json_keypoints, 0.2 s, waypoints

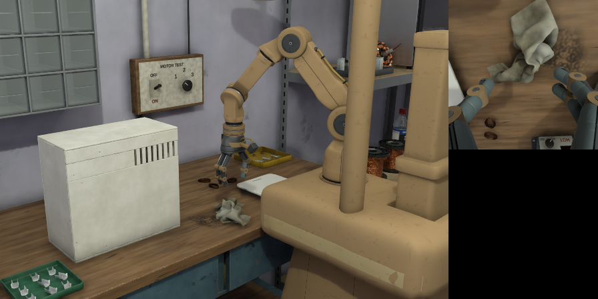R 329 130 112, 0 0 -100, 0 100 0, 61, tips 0 -38 122, 10 37 123, -10 37 123. Camera -624 1014 578, 72 -64 -28, -67 -75 0
{"arm": {"points": [328.5, 129.8, 232.0, 329.1, 89.8, 111.8, 329.1, 170.8, 112.1], "thumb": [0.0, -38.0, 122.2], "index": [9.7, 37.4, 123.5], "middle": [-9.7, 37.3, 123.2]}}

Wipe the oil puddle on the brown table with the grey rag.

{"arm": {"points": [320.0, 130.5, 255.0, 320.0, 89.6, 134.9, 320.0, 171.9, 135.1], "thumb": [0.0, -38.4, 122.2], "index": [9.7, 37.9, 123.5], "middle": [-9.7, 37.8, 123.1]}}
